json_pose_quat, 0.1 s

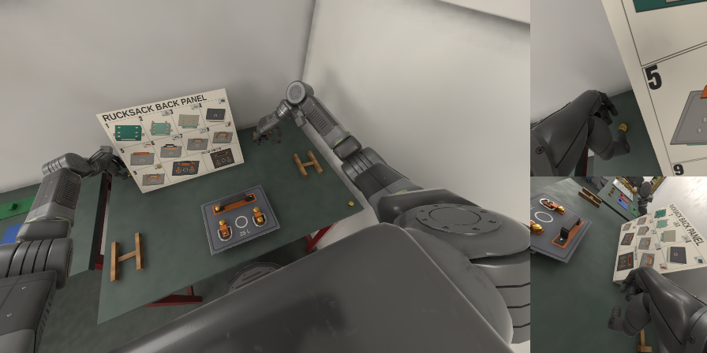R 523 -235 958, -1 0 -100, 26 97 0, 15, tips 17 26 106, 17 68 108, 6 43 74, -10 40 66, -22 39 60. L 683 329 875, 4 -26 -97, -99 -16 0, 17, tips 17 -25 106, 17 -69 108, 6 -44 74, -10 -40 66, -21 -39 60. Base. Head -23 55. Camera 60 -28 1464, 53 -22 -82, -39 -92 0
{"right": {"position": [0.523, -0.235, 0.958], "rotation": [0.003, -0.129, -0.992, 0.001], "gripper": 0.015, "thumb": [0.017, 0.026, 0.106], "index": [0.017, 0.068, 0.108], "middle": [0.006, 0.043, 0.074], "ring": [-0.010, 0.040, 0.066], "little": [-0.022, 0.039, 0.060]}, "left": {"position": [0.683, 0.329, 0.875], "rotation": [0.084, 0.756, -0.642, 0.101], "gripper": 0.017, "thumb": [0.017, -0.025, 0.106], "index": [0.017, -0.069, 0.108], "middle": [0.006, -0.044, 0.074], "ring": [-0.010, -0.040, 0.066], "little": [-0.021, -0.039, 0.060]}, "base": [0.000, 0.000, 0.000], "head": [-0.399, 0.959]}

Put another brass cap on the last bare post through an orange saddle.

{"right": {"position": [0.523, -0.235, 0.957], "middle": [0.006, 0.044, 0.074], "ring": [-0.010, 0.041, 0.066], "little": [-0.022, 0.040, 0.060]}, "left": {"position": [0.680, 0.328, 0.865], "rotation": [0.084, 0.757, -0.640, 0.101], "middle": [0.007, -0.044, 0.074]}}
